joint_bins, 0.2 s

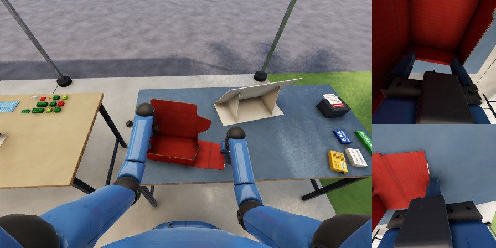R joints 1 9 85 -1 -94 6, 494 -223 792, 1 -1 -100, -11 -99 1, 0. L joints -5 21 82 -3 -103 -94, 561 182 872, 1 6 -100, -99 14 0, 94. Torso joints 717. Base. Head 0 54. Camera 99 -2 1634, 59 0 -81, 0 -100 0

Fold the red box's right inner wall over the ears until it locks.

126 124 133 127 133 130 0 128 128 128 128 128 128 255 128 128 128 128 128 128
